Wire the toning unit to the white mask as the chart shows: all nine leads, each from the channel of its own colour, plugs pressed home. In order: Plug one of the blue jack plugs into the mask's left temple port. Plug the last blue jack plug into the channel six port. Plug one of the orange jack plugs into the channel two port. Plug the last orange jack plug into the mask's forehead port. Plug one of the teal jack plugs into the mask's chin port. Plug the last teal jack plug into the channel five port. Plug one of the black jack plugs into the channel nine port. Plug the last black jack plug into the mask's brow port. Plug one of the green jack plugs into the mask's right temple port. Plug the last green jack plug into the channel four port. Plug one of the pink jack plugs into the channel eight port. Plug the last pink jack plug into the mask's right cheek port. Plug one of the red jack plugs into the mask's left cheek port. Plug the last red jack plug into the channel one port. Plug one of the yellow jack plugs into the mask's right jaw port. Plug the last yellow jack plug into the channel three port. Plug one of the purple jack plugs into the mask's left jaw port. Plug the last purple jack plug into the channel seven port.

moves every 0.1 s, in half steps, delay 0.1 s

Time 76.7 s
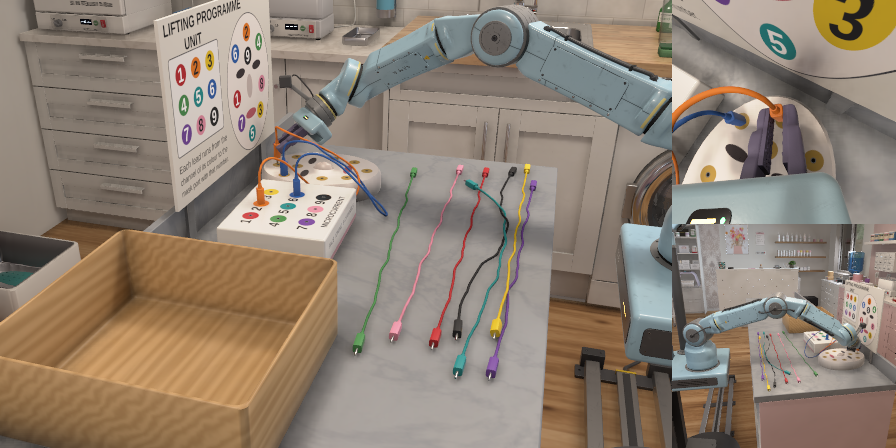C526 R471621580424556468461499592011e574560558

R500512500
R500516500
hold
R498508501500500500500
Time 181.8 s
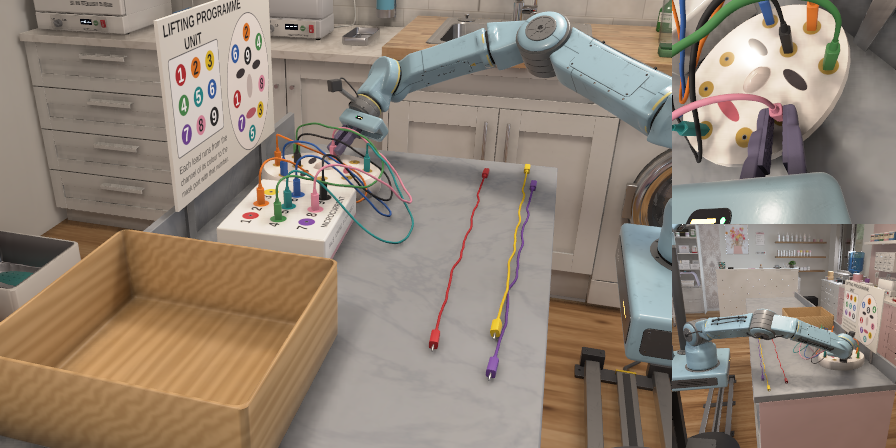C526 R498624588440558445432500573011e601569586

R502498499500498500510
R500500500500498500509
R498500501
R499500503
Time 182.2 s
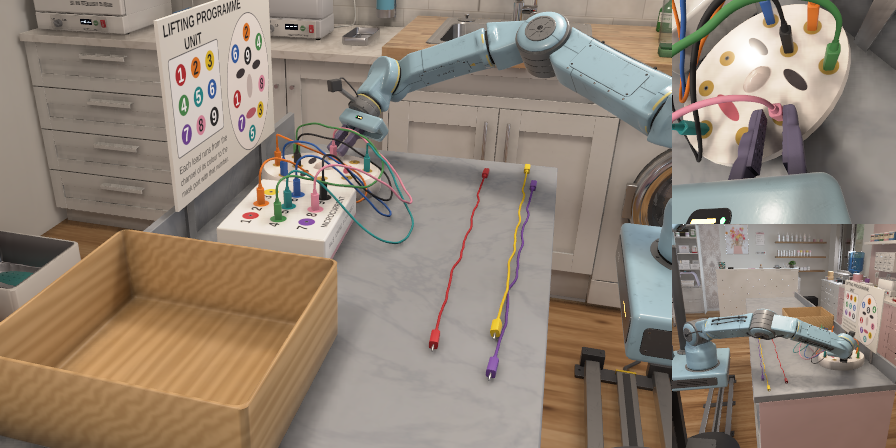C526 R498624588441558444431500573020e600570586

R504496507
R508490512
R513484513501500497500
R517478516505498493500
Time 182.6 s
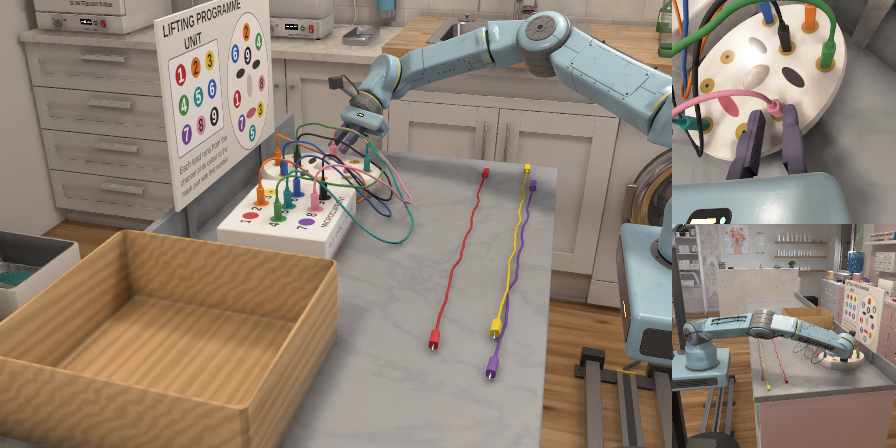C526 R499622590441559444431500573020e601568586

R524462522516492483500
R534442523529486472500
R549418518537484466500
R562408512539484465500
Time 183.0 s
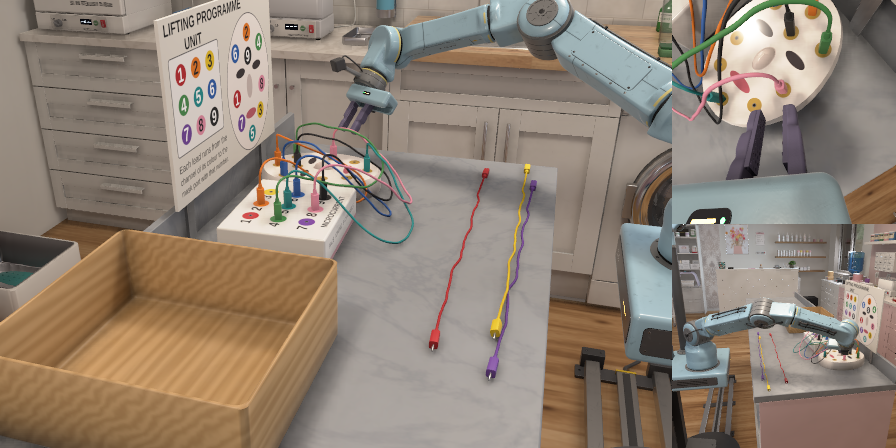C526 R507610594458577453425499566020e599555579

R582420499541484466500e524394450
R601442488543484465500
R617462484544482467500
R621480483544482467500
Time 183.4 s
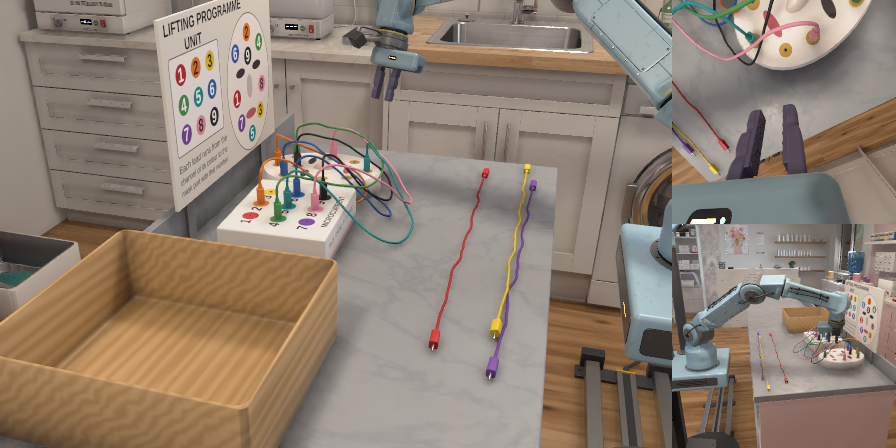C526 R527597593483596476417499556020e607531568

R623498484545482469500e554404429
R621510483546484471500e549418429
R620528485547484472500
R613544484548482474500
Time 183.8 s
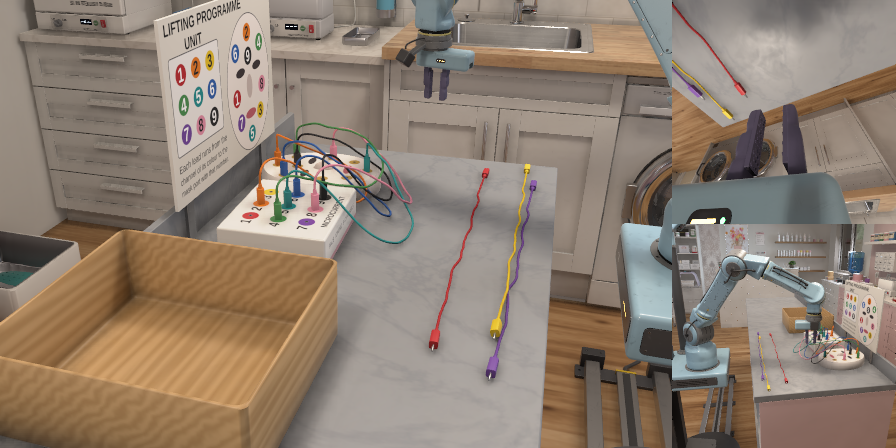C526 R553599590504599509411499546020e618513552

R602566485550482475500
R585578487549484478500
R560586490543486483500e455506473
R540586491538486486500e441522489
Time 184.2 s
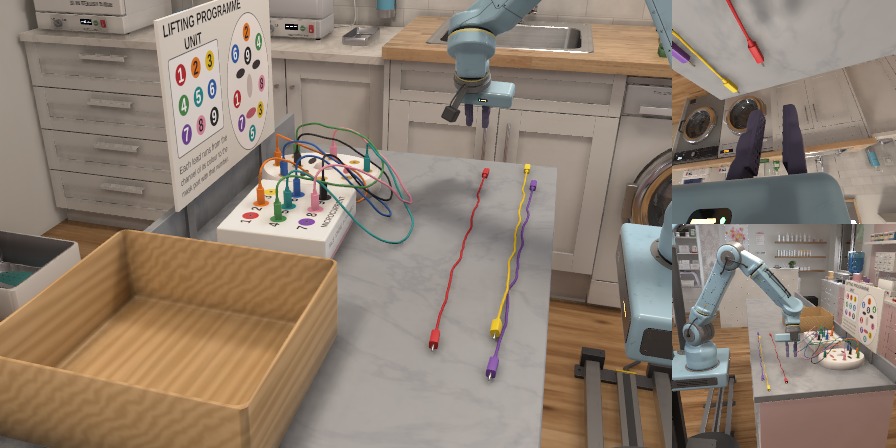C526 R572615587516588544406500534020e614509541

R523574493524490490500
R513560494
R507542496504500498500
R502526499
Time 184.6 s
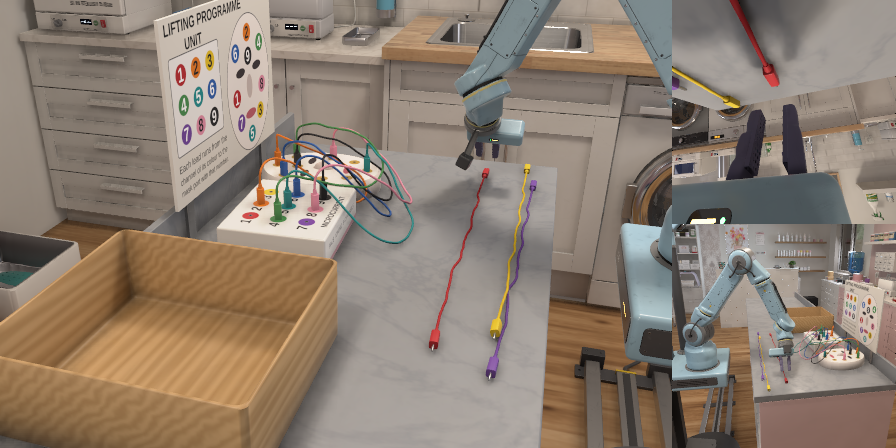C526 R576627587517582554405500530020e605514543

R499512498
hold
hold
hold
R502510504
